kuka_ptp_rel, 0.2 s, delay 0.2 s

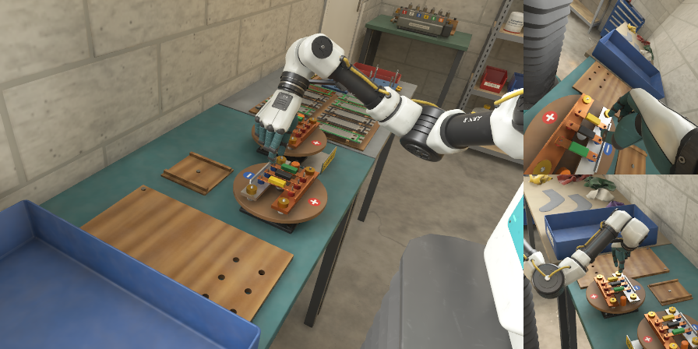R joints 21 52 104 91 -100 -55, 419 -352 148, 0 0 -100, 19 98 0, 15, tips 15 25 124, 15 68 125, 6 43 70, -10 40 62, -21 39 56. Torso joints 396. Base. Camera 279 385 598, 18 -81 -56, -95 -30 12

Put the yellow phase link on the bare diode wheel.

PTP_REL {A1 3.45, A2 -0.55, A3 -2.15, A4 -0.11, A5 -2.72, A6 0.10}
GRIP(14.0)
SET_middle({middle_x 0.1, middle_y -0.5, middle_z 1.6})
SET_ring({ring_x 0.0, ring_y -0.2, ring_z 1.5})
SET_little({little_x -0.4, little_y -0.3, little_z 1.4})
